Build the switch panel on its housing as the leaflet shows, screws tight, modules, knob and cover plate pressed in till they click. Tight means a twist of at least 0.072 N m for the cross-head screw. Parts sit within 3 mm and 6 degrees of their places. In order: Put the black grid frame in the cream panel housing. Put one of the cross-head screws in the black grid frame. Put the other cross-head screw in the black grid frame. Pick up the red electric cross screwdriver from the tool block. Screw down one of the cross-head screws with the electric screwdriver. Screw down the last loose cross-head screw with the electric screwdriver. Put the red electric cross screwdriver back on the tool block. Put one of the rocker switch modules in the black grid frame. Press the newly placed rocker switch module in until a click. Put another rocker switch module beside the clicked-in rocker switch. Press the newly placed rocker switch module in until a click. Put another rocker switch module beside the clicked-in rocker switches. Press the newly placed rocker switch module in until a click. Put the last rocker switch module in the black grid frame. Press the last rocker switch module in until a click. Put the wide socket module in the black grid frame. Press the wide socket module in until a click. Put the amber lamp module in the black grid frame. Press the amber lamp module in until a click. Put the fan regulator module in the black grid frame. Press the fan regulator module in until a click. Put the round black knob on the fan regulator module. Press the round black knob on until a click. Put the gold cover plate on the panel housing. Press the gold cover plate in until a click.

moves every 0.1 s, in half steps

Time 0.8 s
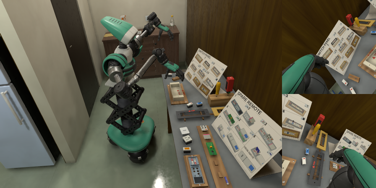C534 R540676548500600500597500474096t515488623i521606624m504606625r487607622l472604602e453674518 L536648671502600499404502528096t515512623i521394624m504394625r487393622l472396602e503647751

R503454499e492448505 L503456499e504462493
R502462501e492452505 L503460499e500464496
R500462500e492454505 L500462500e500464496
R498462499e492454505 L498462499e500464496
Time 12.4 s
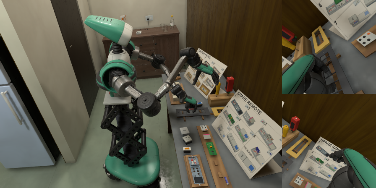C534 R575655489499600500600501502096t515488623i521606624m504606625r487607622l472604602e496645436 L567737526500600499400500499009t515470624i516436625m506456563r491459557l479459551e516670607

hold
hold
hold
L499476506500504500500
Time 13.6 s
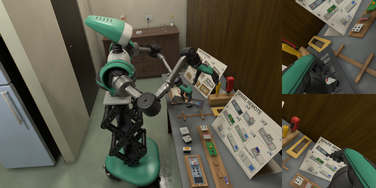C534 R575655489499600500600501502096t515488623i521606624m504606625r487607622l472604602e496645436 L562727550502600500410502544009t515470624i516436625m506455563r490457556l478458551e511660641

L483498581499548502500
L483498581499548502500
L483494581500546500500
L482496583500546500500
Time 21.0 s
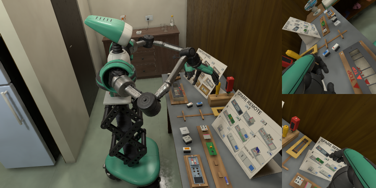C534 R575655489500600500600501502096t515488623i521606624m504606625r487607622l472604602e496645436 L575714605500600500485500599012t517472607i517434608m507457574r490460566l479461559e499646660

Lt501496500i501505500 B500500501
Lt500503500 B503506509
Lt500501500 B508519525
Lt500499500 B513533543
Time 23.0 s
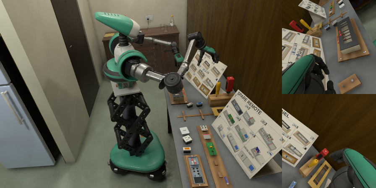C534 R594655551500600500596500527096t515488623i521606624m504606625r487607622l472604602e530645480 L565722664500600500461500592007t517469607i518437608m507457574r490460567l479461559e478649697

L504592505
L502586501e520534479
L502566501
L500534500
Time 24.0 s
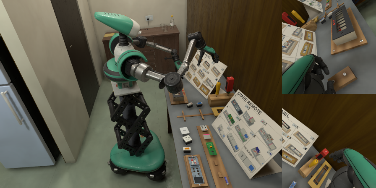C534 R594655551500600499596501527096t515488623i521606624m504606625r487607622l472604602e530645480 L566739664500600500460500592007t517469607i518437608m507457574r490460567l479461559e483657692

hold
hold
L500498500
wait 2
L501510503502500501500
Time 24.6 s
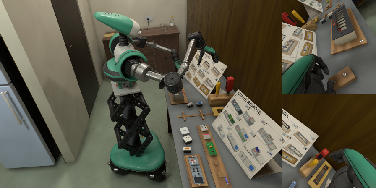C534 R594655551500600499596501527096t515488623i521606624m504606625r487607622l472604602e530645480 L566738664500600500460500592007t517469607i518437608m507457574r490460567l479461559e482657693

L501520503502500504500
L501526503502500504500
L502524501
L499516502
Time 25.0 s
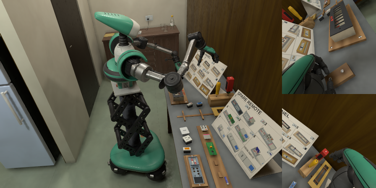C534 R594655551500600499596501527096t515488623i521606624m504606625r487607622l472604602e530645480 L566744665498600501460498592007t517469607i518437608m507457574r490460567l479461559e484659691

hold
hold
hold
Lt500495500i500505500
hold
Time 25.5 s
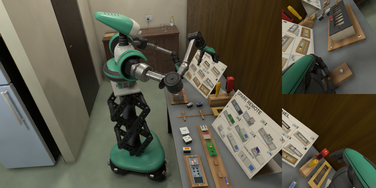C534 R594655551500600500596501527096t515488623i521606624m504606625r487607622l472604602e530645480 L566744665498600501460498592006t517468607i518438608m507457574r490460567l479461559e484660690

Li500505500
Lt500498500i501505500
Li501505500
Lt500499500i501505500
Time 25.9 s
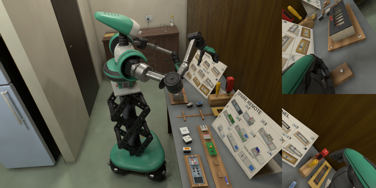C534 R594655551500600499596501527096t515488623i521606624m504606625r487607622l472604602e530645480 L566744665498600501460498592000t517464607i519445608m507457574r490460567l479461559e484660690

Lt500502499i500501499
Lt500499498i500503498m500500499r500500498l500500499
Lt500497497i500503497m500500497r500500497l500500497
Lt501496498i501504498r500500497l501500497
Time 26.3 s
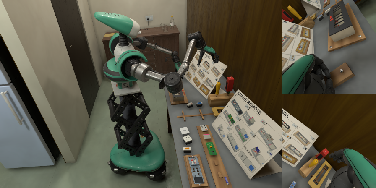C534 R594655551500600499596501527096t515488623i521606624m504606625r487607622l472604602e530645480 L566744665498600501460498592000t517465606i519446608m507457573r490460565l479461558e484660690

Lm500500497r500500497
Lm500500497r500500497l501499498
Lm500500497r500500497l500500498
Lm500500497r500500497l500500498
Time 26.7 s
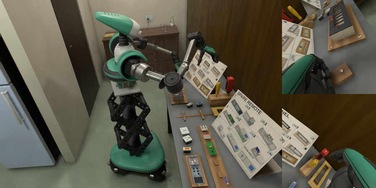C534 R594655551500600499596501527096t515488623i521606624m504606625r487607622l472604602e530645480 L566744665498600501460498592000t518465606i519446608m507457569r490460561l479460555e484660690

hold
L500498500m500500497r500499498l500499498
L500494500
L500488500
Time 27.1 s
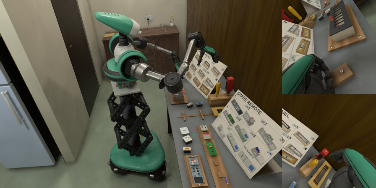C534 R594655551500600499596501527096t515488623i521606624m504606625r487607622l472604602e530645480 L566743665498600501460498592000t518465606i519446608m507457565r490459559l479460553e484660690

L500486500m500499499r500499499l500499499
L500484500
L500482500
L500478500
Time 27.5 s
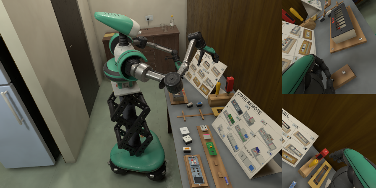C534 R594655551500600500596501527096t515488623i521606624m504606625r487607622l472604602e530645480 L566740665498600501460498592000t518465606i519446608m507456564r490459558l478459552e484658691

L500474500
L500478500
L498488499
hold
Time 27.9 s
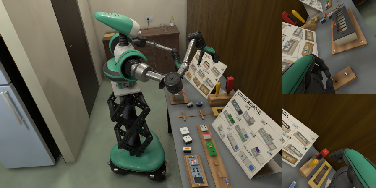C534 R594655551500600500596501527096t515488623i521606624m504606625r487607622l472604602e530645480 L566736665498600501460498592000t518465606i519446608m507456564r490459558l478459552e483656693

hold
hold
R480512495500490500500 L500490500
R457526490500480500500 L501478498
R438538483500472500500 L499466497500498500500
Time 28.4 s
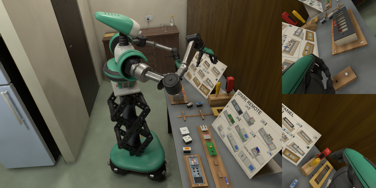C534 R590657550500600499594501534096t515488623i521606624m504606625r487607622l472604602e527645476 L566735665498600501460498592000t518465606i519446608m507456564r490459558l478459552e482656693

R427542481500466500500 L497462493500494500500e494476513
R423546480500462500500 L493470484502488501500
R426546482502464501500 L491480476501480503500
R438538485502470501500 L490490470501474503500
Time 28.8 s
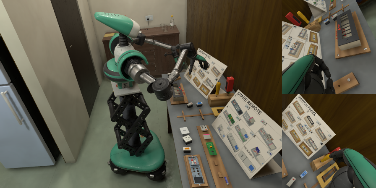C534 R575666547500600499583500556096t515488623i521606624m504606625r487607622l472604602e512643464 L565729662497600502453497588000t518465606i519446608m507456564r490459558l478459552e480651696

R452528489502476501500 L488496469501468503500
R474516493 L489498465501468503500
L489498465501468503500
L489498465501468503500
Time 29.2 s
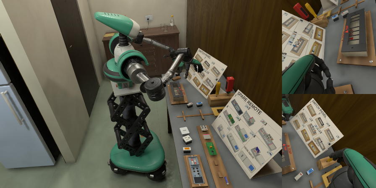C534 R569670545500600500577500564096t515488623i521606624m504606625r487607622l472604602e504639460 L562728655495600501435495576000t518465606i519446608m507456564r490459558l478459552e476648698

R502500501500500500500 L489498465501468503500e494474506
R500498500 L487496464501468503500e501472503
L487496464501468503500
L487498464501468503500
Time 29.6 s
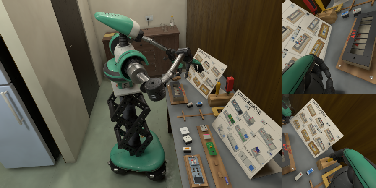C534 R569670545500600500576500564096t515488623i521606624m504606625r487607622l472604602e505640460 L560728648492600501420494559000t518465606i519446608m507456564r490459558l478459552e476643699

L487498464501468503500
L489496465501466503500
L488496467502466504500
L488496467503468502500
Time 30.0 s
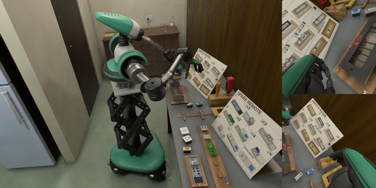C534 R569670545500600500577500564096t515488623i521606624m504606625r487607622l472604602e505640460 L557727641490600499408491539000t518465606i519446608m507456564r490459558l478459552e478642698

L487498464502468501500
L489498465501468503500
L488498467501468503500e519506488
L490496470501470503500
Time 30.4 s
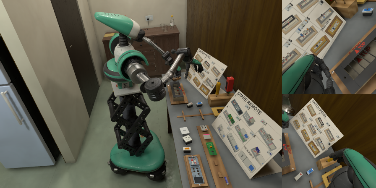C534 R569670545500600500577500564096t515488623i521606624m504606625r487607622l472604602e505639460 L554727634489599498402489518000t518465606i519446608m507456564r490459558l478459552e480643697

L490500470501474503500
L491504476502478501500
L493508481502482501500
L496514491
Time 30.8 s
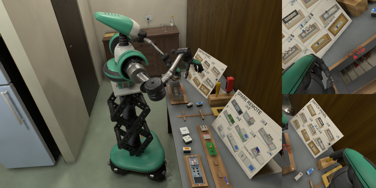C534 R569670545500600500577500564096t515488623i521606624m504606625r487607622l472604602e505639460 L553727629488599496401488501000t518465606i519446608m507456564r490459558l478459552e484645694

L497518493500496500500
L497514498500498500500
hold
hold
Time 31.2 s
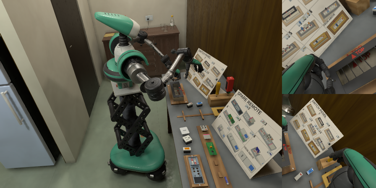C534 R569670545500600500577500564096t515488623i521606624m504606625r487607622l472604602e505639460 L552730628488599496401488499000t518465606i519446608m507456564r490459558l478459552e485647694

hold
L498502496
L494506494
L496506495
L498506499
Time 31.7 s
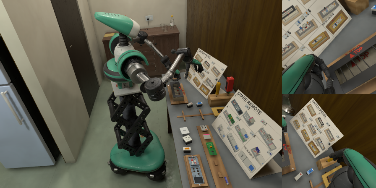C534 R569670545500600500577500564096t515488623i521606624m504606625r487607622l472604602e505639460 L551731627488599496401488499000t518465606i519446608m507456564r490459558l478459552e485648693

L502506501
L501506503
L502504504
hold
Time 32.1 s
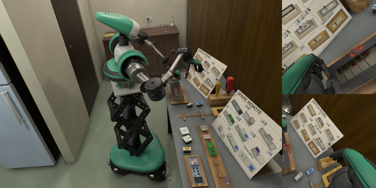C534 R569670545500600500577500564096t515488623i521606624m504606625r487607622l472604602e505639460 L552732628488599496401488499000t518465606i519446608m507456564r490459558l478459552e485648693

L502502501
L500504500
L500504500
L500504500
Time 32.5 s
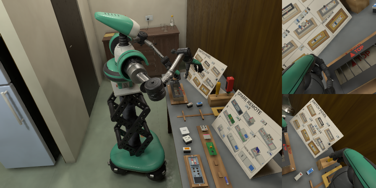C534 R569670545500600500577500564096t515488623i521606624m504606625r487607622l472604602e505639460 L552733628488599496401488499000t518465606i519446608m507456564r490459558l478459552e485648693

hold
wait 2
L500502500
L500504500
L498506499
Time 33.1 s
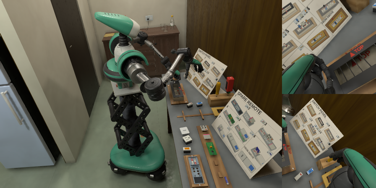C534 R569670545500600500577500564096t515488623i521606624m504606625r487607622l472604602e505639460 L552734628488599496401488499000t518465606i519446608m507456564r490459558l478459552e485649693

L497506501
L499506502
Lt500497499i500503498r500499500
L500502500t500499500i500501500
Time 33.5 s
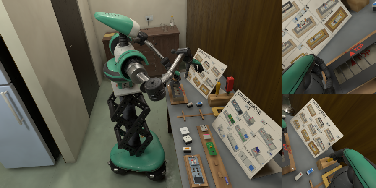C534 R569670545500600500577500564096t515488623i521606624m504606625r487607622l472604602e505639460 L552735628488599496401488499000t518465606i519446608m507456564r490458558l478459552e485650693

Lt500501500i500499500r500501500
Lt500502500i500497500r500501500
Lt500503500i500496500
Lt500506500i499492500m500501504r500500503l500500502
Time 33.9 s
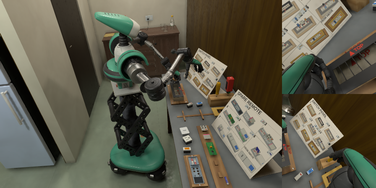C534 R569670545500600500577500564096t515488623i521606624m504606625r487607622l472604602e505639460 L552735628488599496401488499003t518467606i519444608m507456564r490459558l478459552e485650693

Lt500503500m500500506r500500504l500501503
Lt500501500m500500506r500501503
Lt500499500m500500506r500500502l501503504
Lr500500502l501502503
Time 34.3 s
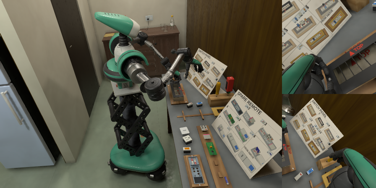C534 R569670545500600500577500564096t515488623i521606624m504606625r487607622l472604602e505639460 L552735628488599496401488499008t518470606i518437608m507456572r491459562l478461555e485650693

Ll501501503
Lr499500502
Lr499500502
L500498500r500500502l500499501
L500494500
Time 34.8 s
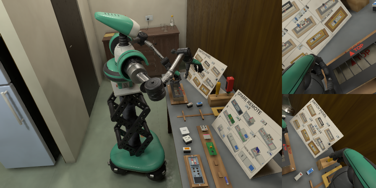C534 R569670545500600500577500564096t515488623i521606624m504606625r487607622l472604602e505639460 L552735628488599496401488499008t518469606i518437608m507457574r490459565l479461559e485650693

L500488500
L500482500e502484501
L500476500
L501466498
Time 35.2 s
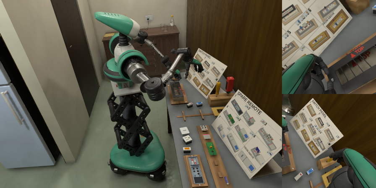C534 R569670545500600500577500564096t515488623i521606624m504606625r487607622l472604602e504639460 L552731628488599496401488499008t518469606i518437608m507457574r490459565l479461559e485647693

L499464502
L502476523501506498500
L505498545500512496500
L506512567500518493500
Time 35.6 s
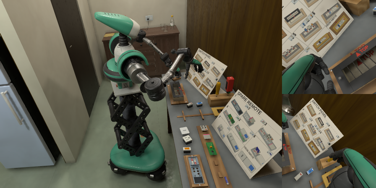C534 R569670545500600500577500564096t515488623i521606624m504606625r487607622l472604602e504639460 L553728634490599497401490505008t518469606i518437608m507457574r490459565l479461559e481645696

L508516582500520493500
L509518592501522491500e452488524
L509518595502524489500
L509520588502524489500
